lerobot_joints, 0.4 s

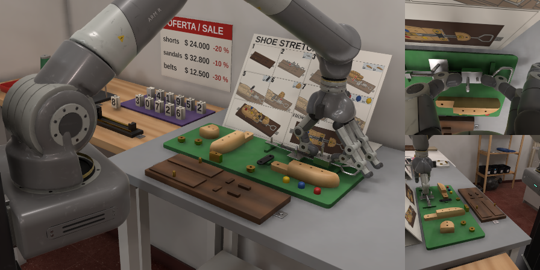R joints -10 49 -21 79 1 66 42, 711 -36 35, 0 0 -100, 27 -96 0, 35, tips 0 -32 158, 30 120 161, 0 26 160, -30 120 161. Torso joints 744. Camera -159 -745 547, 53 75 -39, 82 -57 1
{"j1.pos": -10.4, "j2.pos": 48.6, "j3.pos": -21.4, "j4.pos": 78.6, "j5.pos": 0.9, "j6.pos": 66.0, "j7.pos": 41.8, "grip.pos": 23, "thumb_x.pos": 0.0, "thumb_y.pos": -31.9, "thumb_z.pos": 157.6, "index_x.pos": 30.3, "index_y.pos": 120.0, "index_z.pos": 161.2, "middle_x.pos": 0.0, "middle_y.pos": 26.0, "middle_z.pos": 160.1, "ring_x.pos": -30.3, "ring_y.pos": 119.9, "ring_z.pos": 161.2, "t1.pos": 744.2}

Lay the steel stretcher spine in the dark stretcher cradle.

{"j1.pos": -10.5, "j2.pos": 48.6, "j3.pos": -21.3, "j4.pos": 78.7, "j5.pos": 0.9, "j6.pos": 66.0, "j7.pos": 41.8, "grip.pos": 13, "thumb_x.pos": 0.0, "thumb_y.pos": -26.9, "thumb_z.pos": 156.7, "index_x.pos": 30.3, "index_y.pos": 118.5, "index_z.pos": 162.3, "middle_x.pos": 0.0, "middle_y.pos": 19.7, "middle_z.pos": 157.0, "ring_x.pos": -30.3, "ring_y.pos": 118.4, "ring_z.pos": 162.3, "t1.pos": 744.1}
